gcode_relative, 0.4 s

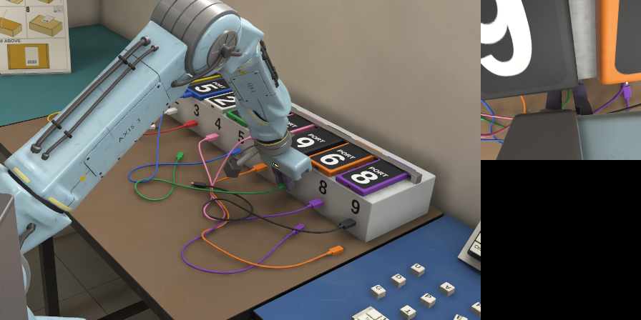R 548 -413 39, 22 -27 -94, -78 -63 0, 15. Base. Camera -579 -297 679, 88 -3 -47, 0 -100 6

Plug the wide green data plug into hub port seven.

G91 G1 X-0.3 Y1.1 Z1.4 A0.0 B-0.1 C0.0 S29.8
